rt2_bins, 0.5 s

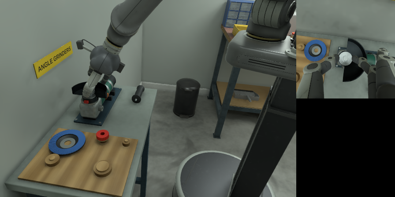R 548 475 131, 44 21 -87, 43 -90 -1, 35, tips 0 -30 175, 30 103 173, 0 28 177, -30 95 176. Camera 53 947 512, 40 -74 -53, -87 -50 4

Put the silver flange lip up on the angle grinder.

0 128 129 122 128 128 128 221 128 128 128 128 128 128 128 128 128 128 128 128
